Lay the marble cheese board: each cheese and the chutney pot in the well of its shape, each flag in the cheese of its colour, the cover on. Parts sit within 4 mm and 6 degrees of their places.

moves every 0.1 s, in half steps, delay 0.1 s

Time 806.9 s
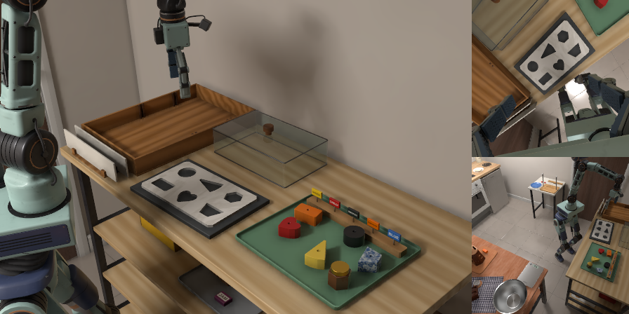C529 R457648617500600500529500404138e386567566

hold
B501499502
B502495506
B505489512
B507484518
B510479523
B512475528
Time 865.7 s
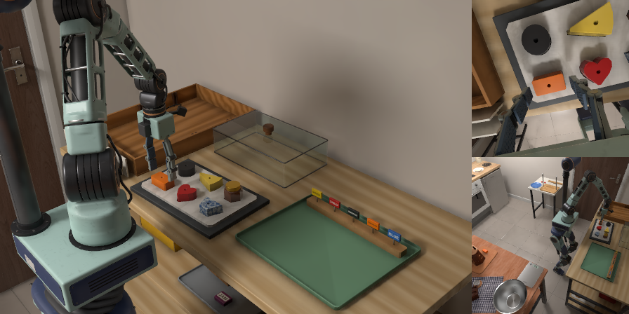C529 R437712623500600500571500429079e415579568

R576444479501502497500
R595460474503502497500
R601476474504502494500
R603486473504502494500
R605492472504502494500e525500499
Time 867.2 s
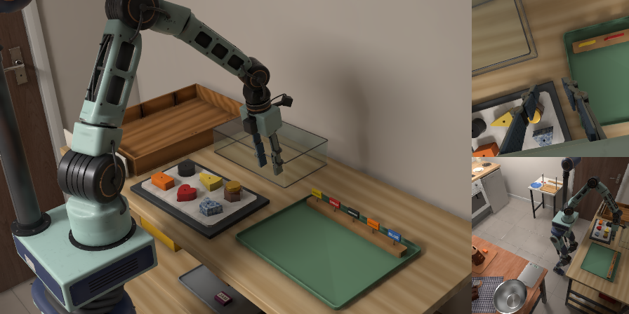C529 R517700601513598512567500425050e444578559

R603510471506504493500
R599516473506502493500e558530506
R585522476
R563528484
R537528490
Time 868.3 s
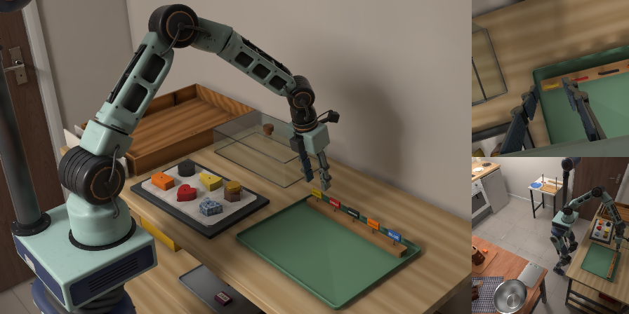C529 R546708594518597516565500424050e465590561

R498510501497502499500
R498522501497502497500
R498528501496502495500
R499528498497502497500
R500524500497502499500
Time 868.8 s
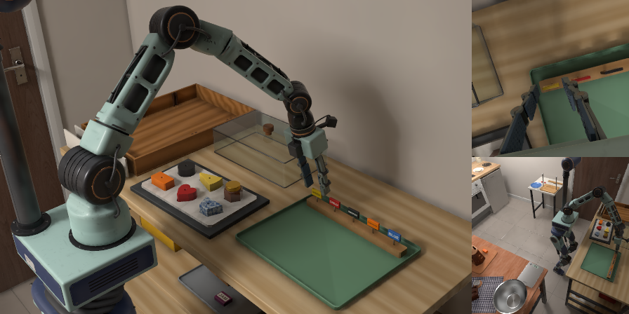C529 R546714594521597513564496423050e465592564

R500520500500500500482
R500510500500500500500
R499500498
hold
R501498502500500500494
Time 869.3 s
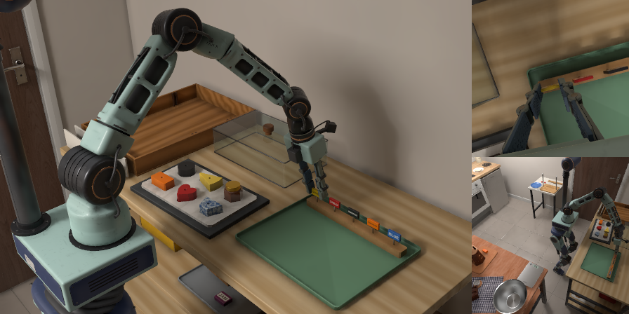C529 R546716594521597512564496423035e466593565

hold
R500500500
R500498500
R500486500
R500472500
R498456501
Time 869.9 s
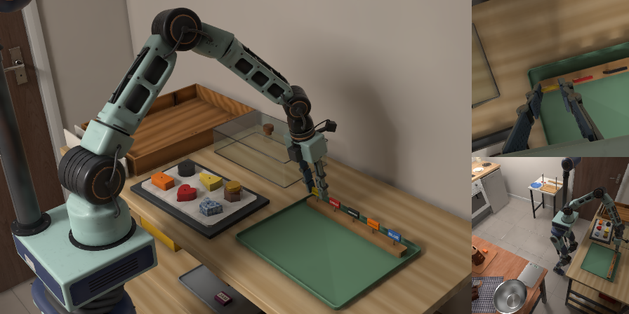C529 R546714594521597512563496423035e465592564

R494446502
R479434508
R460428513
R434432523500498500500
R416450528500496500500
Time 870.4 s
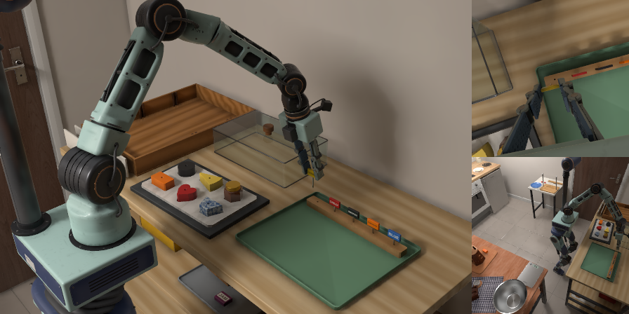C529 R540697596521597513564496423035e453582560

R405468532500496500500
R401480534501496502500
R400488534501496502500
R400494534501496502500
R400500536503496501500
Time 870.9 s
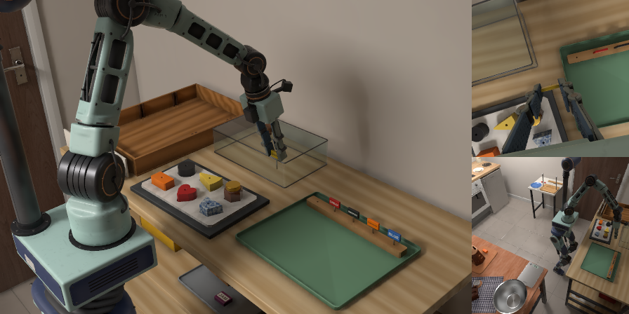C529 R513690605521597514566497425035e436574554

R398502535503496501500e451486484
R398506535501496502500
R400510534501496502500
R402518535503496501500
R409526531503496501500
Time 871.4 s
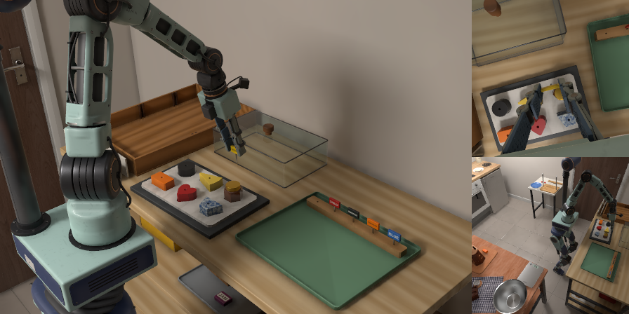C529 R486692614520596517569498428035e424571551

R428536524
R449542518
R472538511
R489526504
R499514498
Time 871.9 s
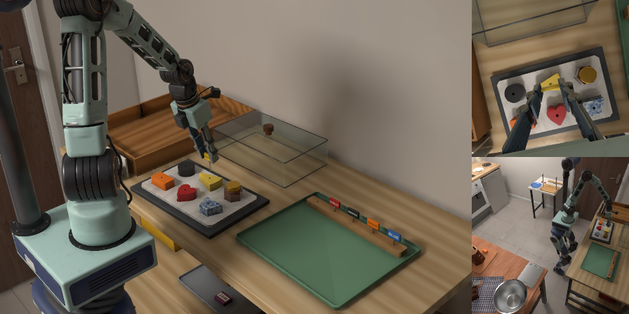C529 R471701619520596517570498429035e421573556

hold
hold
hold
R499506503
R499514503
R500518500498500501500
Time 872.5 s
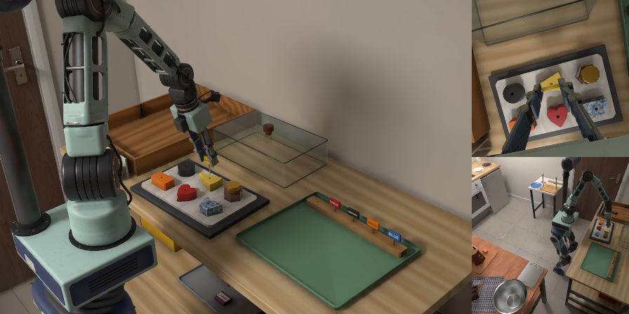C529 R471703619520596518570499429035e421573557

R500518500
R500518500
R498518501
R500516500
R500512500
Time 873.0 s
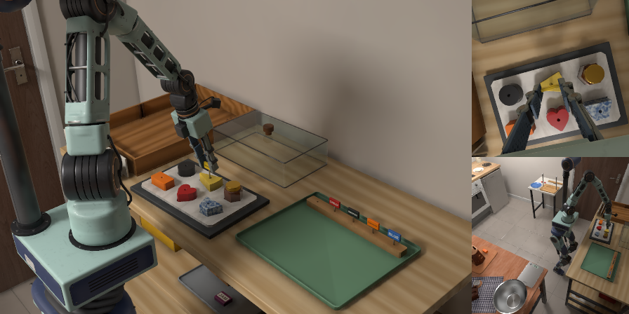C529 R470708619519597517570498429035e422575561

R499508498
R497504499
R497502499
hold
R500502500
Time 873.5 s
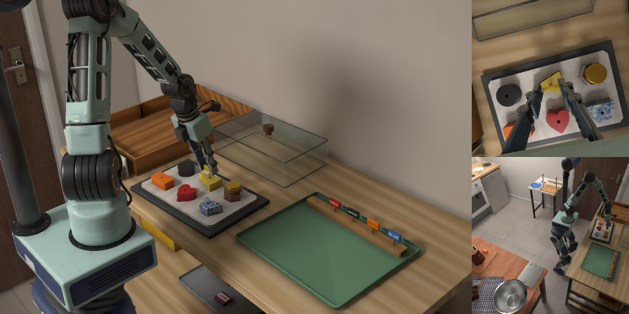C529 R470710619519597517570498429035e422576562

R500504500
hold
hold
R500502500500500500515
hold
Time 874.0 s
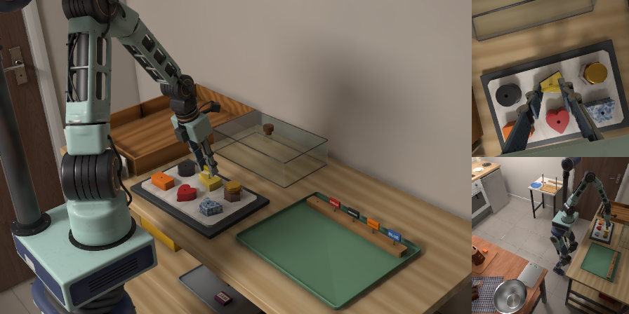C529 R470711619519597517570498429036e422576562

hold
hold
R500496500
R500486500
R502472499
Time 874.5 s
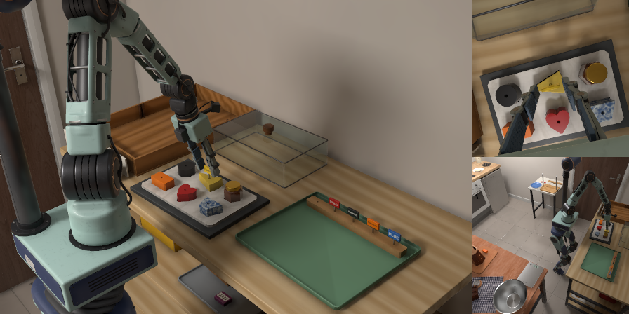C529 R470710619519597517570498429050e422576562

R511456496
R525448488
R549454477
R575464467
R590478461500502500500
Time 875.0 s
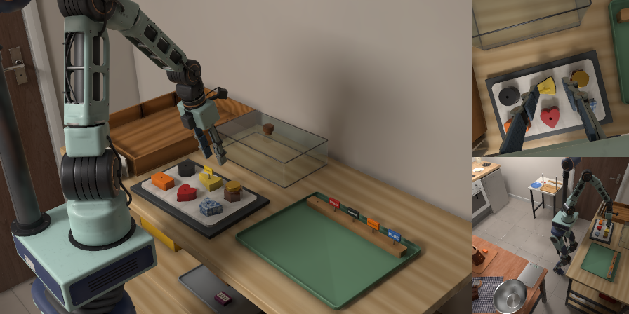C529 R481698614519597517570499429050e425571553

R592488460500504500500
R591494458e534508506
R592496460498502501500
R591498458500502500500
R593500458500504500500
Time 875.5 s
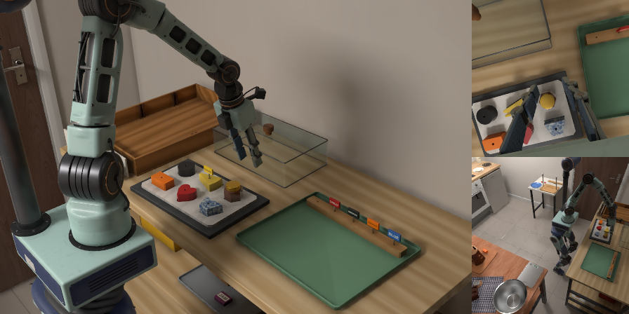C529 R506696603519597517569499427050e436573553

R593500458
R594500460500502500500
R594502460500504500500
R591504458
R591506458500502500500
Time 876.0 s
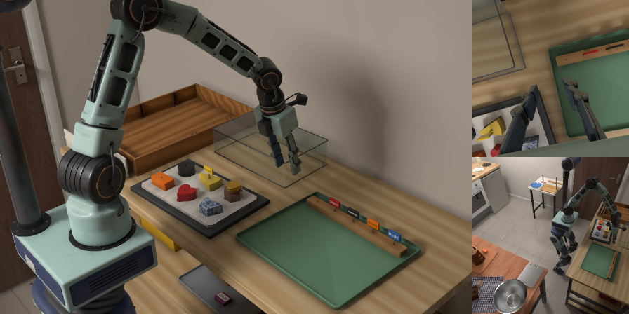C529 R531696592518597516567500425050e451579555

R592510460500502500500
R590520461500504500500
R581528465e559540507
R562534472
R542538482
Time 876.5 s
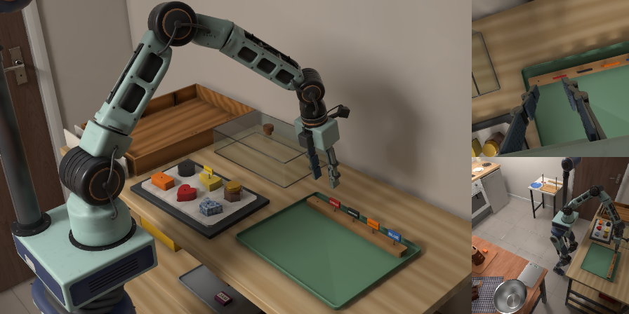C529 R553702583517597516565501424050e468589556

R522536490
R507526495
R500512500
hold
hold
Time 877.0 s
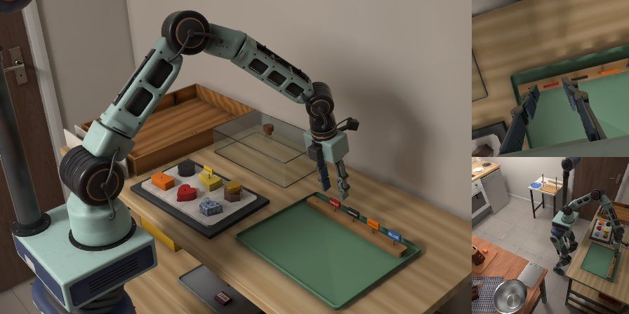C529 R556708581518597516565500424050e472592556

hold
R500512500497502499500
R500524500497502497500
R498532501497502497500
R500530500497500497500
R501524502
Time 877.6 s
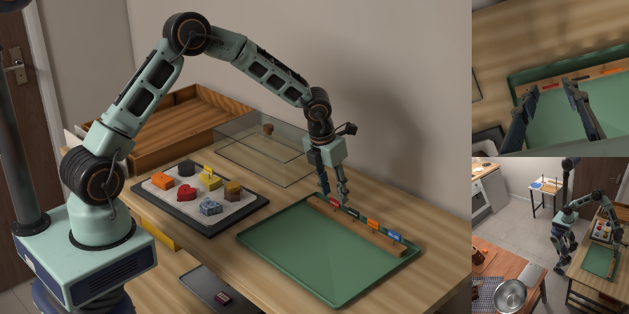C529 R556713581520597513564497423050e472594559

R500518500500500500482
hold
R500500500
hold
R501498502500500500494
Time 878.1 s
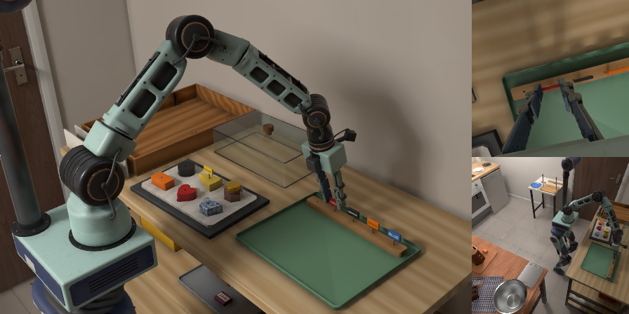C529 R556716581520597513564497423035e473595559

hold
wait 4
R499500503
hold
hold
R499486503
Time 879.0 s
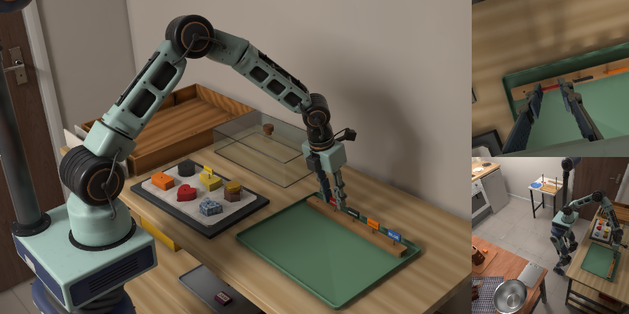C529 R556716581520597513564497423035e473595559

R499470503
R498454501
R494444500
R477432502
R455426511
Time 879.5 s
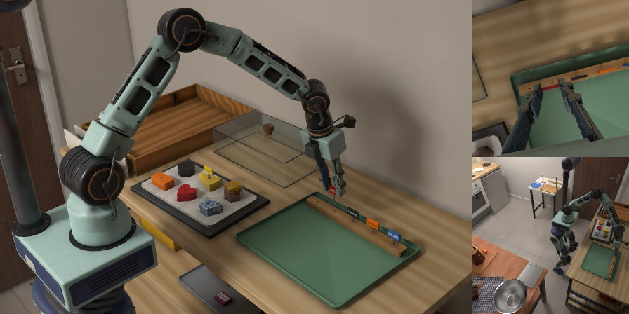C529 R554703582520597513564497423035e467589557

R429434517500500500500
R411450519500498500500
R401468521
R397480522501498502500
R396490525501496502500e432468479
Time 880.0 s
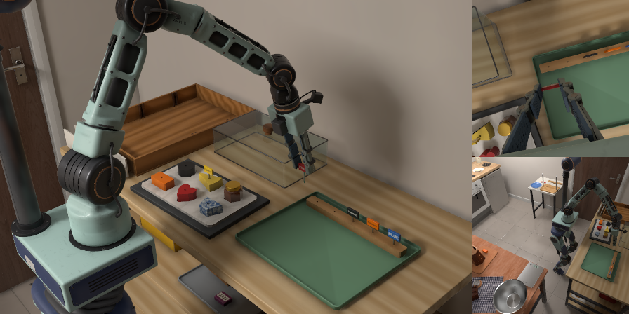C529 R533691587521597514565497424035e450577552

R395496523501496502500
R394498526
R393500524501498502500
R393500524501496502500
R394500526501496502500
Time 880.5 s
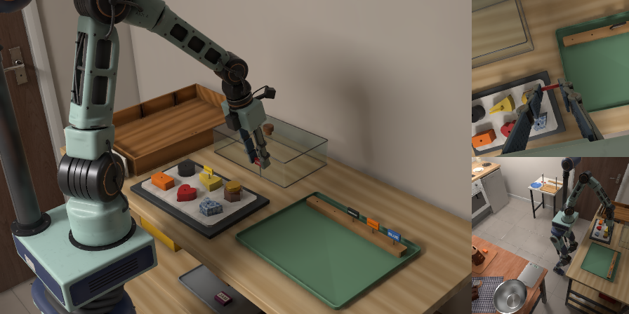C529 R501690594521597516567498426035e431569542

R392500526501496502500
R394502526
R395506523501498502500
R393510524501498502500
R397516522501498502500
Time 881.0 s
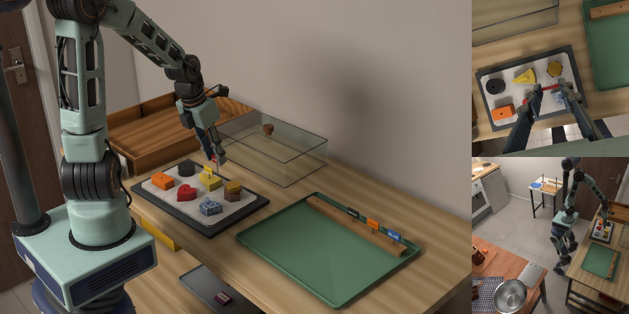C529 R475691600520596517569498428035e424566533

R402524523501498502500
R421536518
R445544513501498502500
R469538508
R490526502
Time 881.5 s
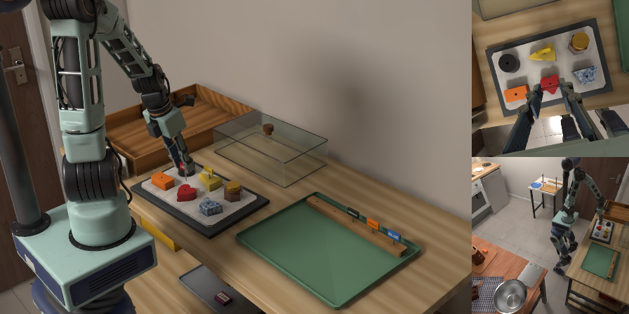C529 R454700604520596517570498429035e420567536

R499514498
hold
hold
R500500500
hold
R500508500
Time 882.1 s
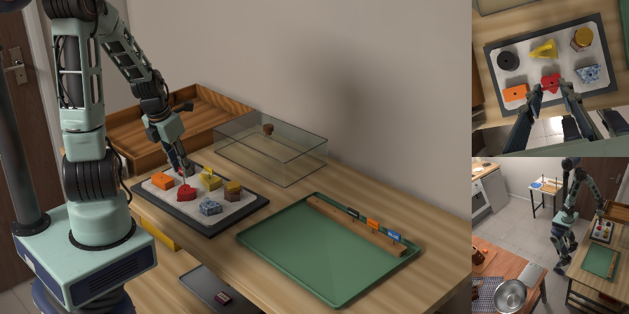C529 R454702604519597518571499429035e420567539

R502514499502500499500
R502518499
R500518500
R500520500
R500518500
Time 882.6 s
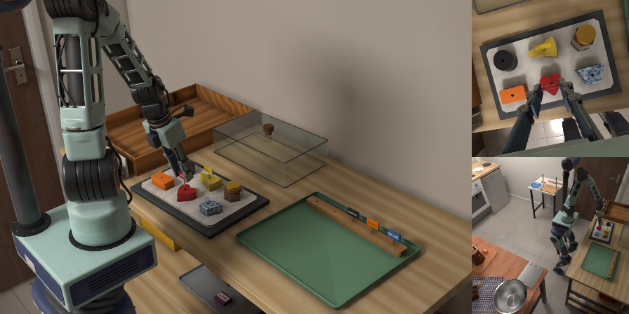C529 R454706604520596518570499429035e420568543

R500516500
R500512500
R499508498
hold
R497502499
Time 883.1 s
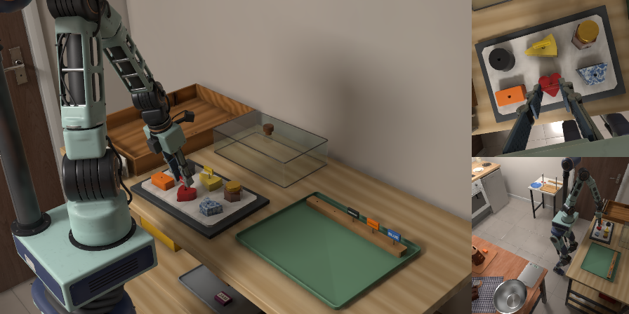C529 R454710604520596518571499429035e420569547

hold
R499504498
R499504498
hold
R500502500
hold
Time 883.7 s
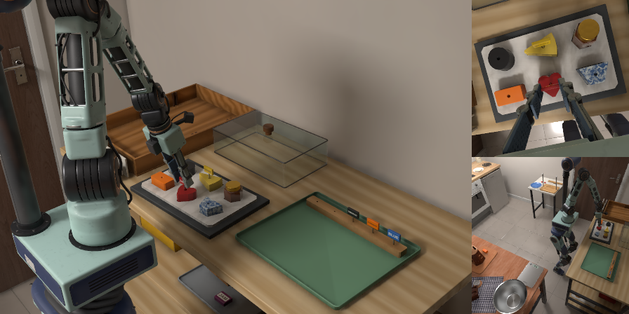C529 R454710604520596518571499429035e419569547

hold
R500502500500500500515
hold
hold
hold
R500492500
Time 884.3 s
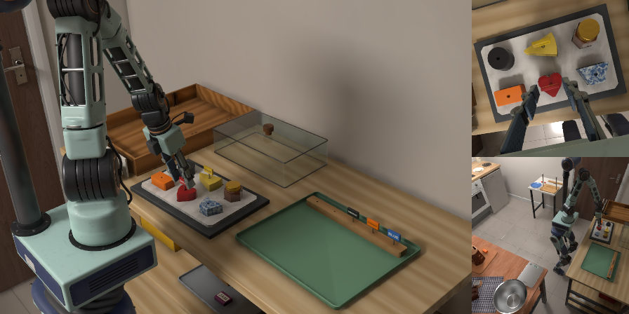C529 R454711604520596518571499429050e419570548

R500480500
R506462498
R518448495
R543448488
R571458479
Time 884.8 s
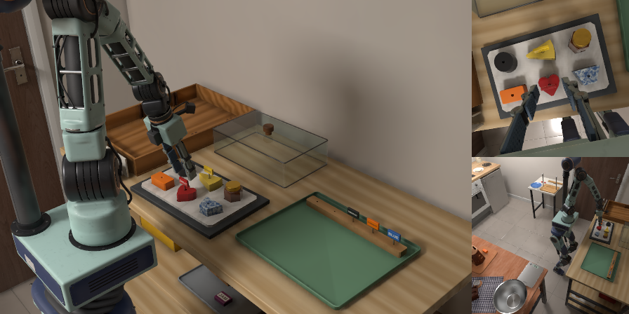C529 R458700603520596519571499429050e421567537

R590474472498502501500
R597484469
R600490470500502500500
R600494470500504500500
R599498468
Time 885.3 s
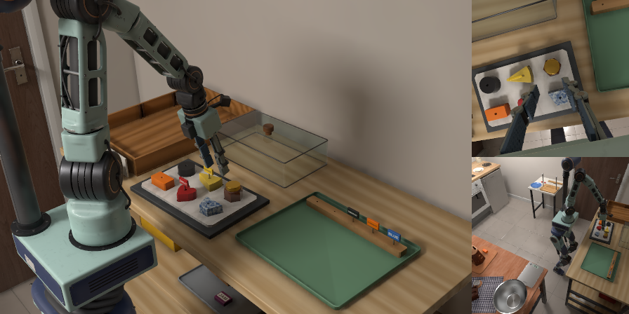C529 R484695595519597518569500428050e427567536

R597502469
R599500468499502498500e535514536
R599500468
R600500470499502498500
R597502469
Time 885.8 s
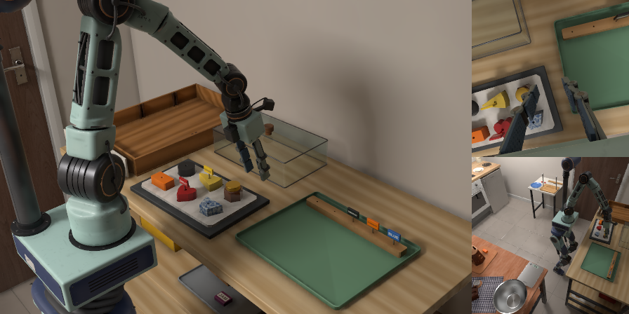C529 R511695586519597517568500427050e438571544

R600500470500502500500
R598500471500504500500
R597500469
R595502470499502498500
R599504468499502498500
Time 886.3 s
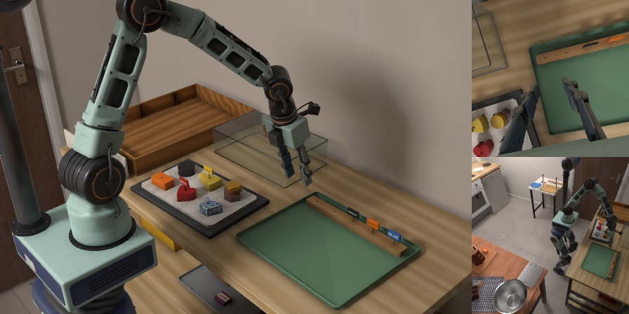C529 R535696579518597517566501425050e451576549

R596510472500502500500
R594516470500502500500
R592524471499502498500
R577532477499502498500
R557542482
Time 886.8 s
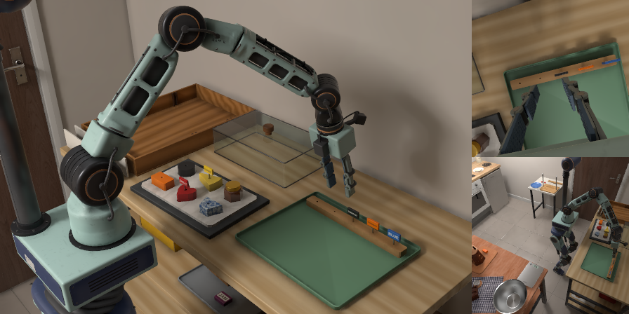C529 R562701570518597516565500424050e474591551

R534540489
R515532494
R503520501
hold
hold
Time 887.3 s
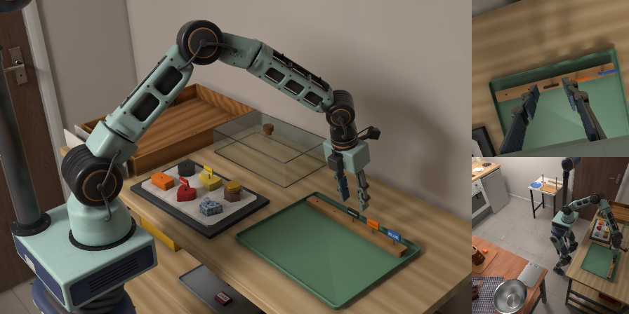C529 R567708569518597516565500424050e479596551

hold
R497512499e498504511
R496524500497500499500e501508513
R496530501e504510509
R500528500
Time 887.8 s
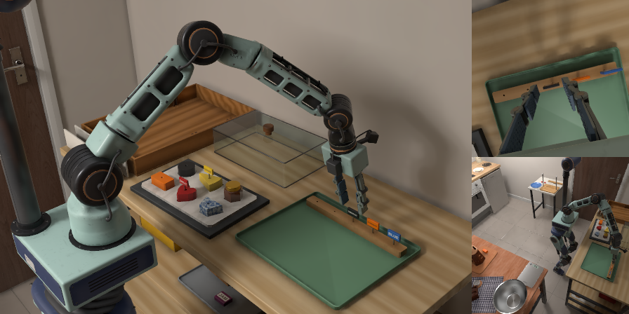C529 R566712569519597515565499424050e479596552

R500522500499500498500
R500516500499500498482
hold
hold
hold
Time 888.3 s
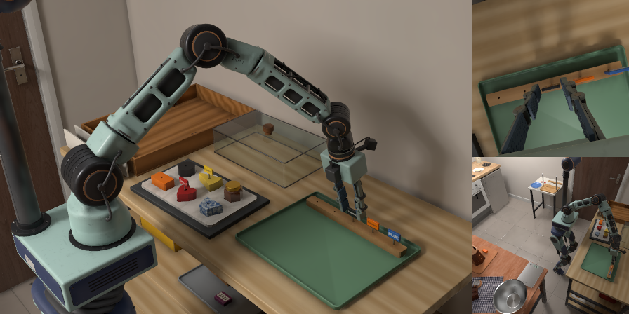C529 R567716569520597514565498424038e481598553

R500500500500500500494
hold
hold
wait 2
R500486500
R500470500
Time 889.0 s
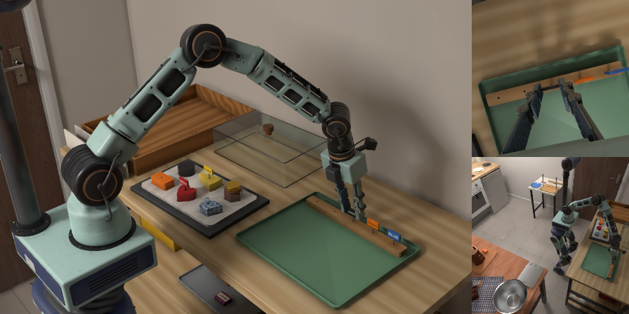C529 R567715569520597514565498424035e480598553

R498456501
R497448503
R483436511
R467426519
R444432532
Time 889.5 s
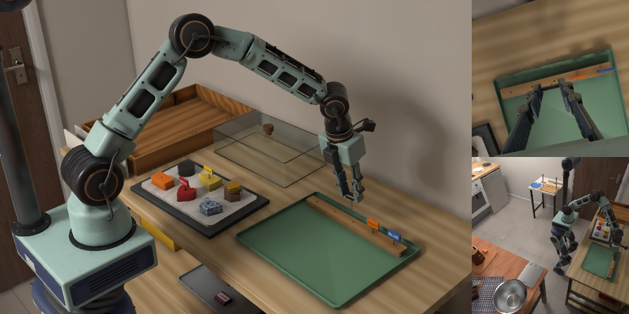C529 R563699571520597515565498424035e472590552

R428448543
R419466551501498502500
R415478552
R413488553501498502500
R410494556501498502500
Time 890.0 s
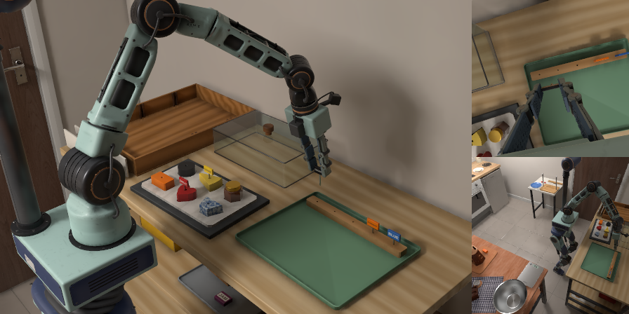C529 R543690583520597515565498424035e457580552

R408498557501498502500
R410500556501498502500
R410500556501498502500e447484501
R412500555503498501500e449486500
R409500554
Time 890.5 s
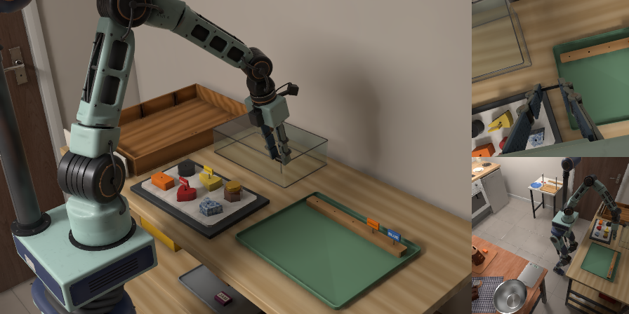C529 R519690598519597516567499425035e442574552

R411500553501498502500
R412500555501496502500
R410500556
R409500554
R410500556503498501500
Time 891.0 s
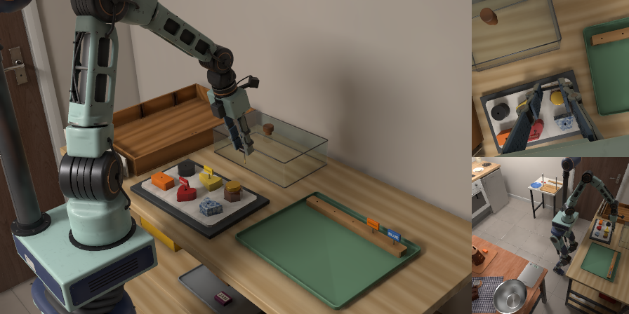C529 R494690613519597517568500427035e430572551

R410500556
R409502554501496502500
R411506553
R412510555503498501500
R414518555
